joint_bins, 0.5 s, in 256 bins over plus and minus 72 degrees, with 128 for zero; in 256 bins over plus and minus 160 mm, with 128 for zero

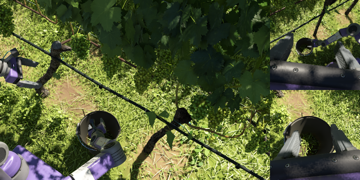R joints 20 93 19 85 152 27 -70, 541 38 485, 57 55 -61, 81 -50 31, 70. L joints 10 -25 17 108 17 59 134, 351 138 1161, 58 -47 -67, -66 -75 -6, 94. Torso joints 59. Camera -66 -583 2270, 45 27 -85, 55 -84 3

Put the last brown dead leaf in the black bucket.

done
